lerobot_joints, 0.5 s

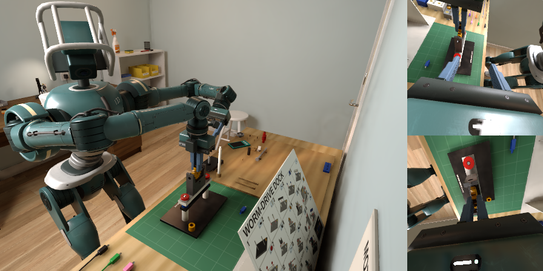R joints 105 -1 -94 69 -75 91 -22, 472 71 187, 0 0 -100, 100 3 0, 9. L joints 88 76 -80 106 -40 72 -65, 409 226 233, -1 -81 -58, -100 1 1, 68. Torso joints 333. Base. Camera 859 -525 637, -47 77 -42, 85 53 3
{"right_j1.pos": 104.5, "right_j2.pos": -1.3, "right_j3.pos": -94.2, "right_j4.pos": 68.7, "right_j5.pos": -74.8, "right_j6.pos": 91.4, "right_j7.pos": -21.8, "right_grip.pos": 8, "left_j1.pos": 88.4, "left_j2.pos": 76.0, "left_j3.pos": -79.8, "left_j4.pos": 105.6, "left_j5.pos": -39.5, "left_j6.pos": 72.4, "left_j7.pos": -64.8, "left_grip.pos": 62, "t1.pos": 332.8, "forward.pos": 0.0, "left.pos": 0.0, "turn_left.pos": 0.0}

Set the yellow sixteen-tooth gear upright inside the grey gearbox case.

{"right_j1.pos": 102.7, "right_j2.pos": -1.0, "right_j3.pos": -95.4, "right_j4.pos": 69.9, "right_j5.pos": -76.2, "right_j6.pos": 89.5, "right_j7.pos": -21.3, "right_grip.pos": 8, "left_j1.pos": 88.4, "left_j2.pos": 76.0, "left_j3.pos": -79.8, "left_j4.pos": 105.6, "left_j5.pos": -39.5, "left_j6.pos": 72.4, "left_j7.pos": -64.8, "left_grip.pos": 62, "t1.pos": 332.8, "forward.pos": 0.0, "left.pos": 0.1, "turn_left.pos": 0.0}
